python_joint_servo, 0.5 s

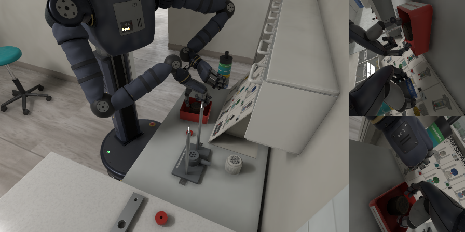R joints 31 8 -68 108 11 -80 19, 405 105 63, 15 -12 -98, 61 79 0, 61, tips 15 9 125, 24 84 125, 6 84 125, -10 40 66, -21 39 59. L joints 60 61 -124 134 -43 -86 38, 419 263 114, 74 59 -34, -62 78 0, 49, tips 16 -14 125, 21 -78 126, 4 -78 125, -12 -77 122, -27 -76 109. Torso joints 682. Camera 865 -474 661, -53 51 -68, 69 72 0
right.servo_j([0.549, 0.132, -1.187, 1.887, 0.188, -1.397, 0.332])
right.gripper.move(0.061)
right.move_thumb(0.015, 0.009, 0.125)
right.move_index(0.024, 0.084, 0.125)
right.move_middle(0.006, 0.084, 0.125)
right.move_ring(-0.010, 0.040, 0.066)
right.move_little(-0.021, 0.039, 0.059)
left.servo_j([1.054, 1.058, -2.169, 2.337, -0.749, -1.495, 0.669])
left.gripper.move(0.049)
left.move_thumb(0.016, -0.014, 0.125)
left.move_index(0.021, -0.078, 0.126)
left.move_middle(0.004, -0.078, 0.125)
left.move_ring(-0.012, -0.077, 0.122)
left.move_little(-0.027, -0.076, 0.109)
torso.move(0.682)

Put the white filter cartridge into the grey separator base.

right.servo_j([0.718, 0.141, -1.032, 1.872, 0.388, -1.490, 0.249])
right.gripper.move(0.071)
right.move_thumb(0.015, 0.003, 0.125)
right.move_index(0.024, 0.090, 0.125)
right.move_middle(0.006, 0.090, 0.125)
left.servo_j([1.054, 1.058, -2.169, 2.339, -0.750, -1.496, 0.668])
left.gripper.move(0.035)
left.move_thumb(0.015, -0.045, 0.118)
left.move_index(0.020, -0.063, 0.122)
left.move_middle(0.005, -0.069, 0.123)
left.move_ring(-0.012, -0.074, 0.121)
left.move_little(-0.026, -0.074, 0.109)
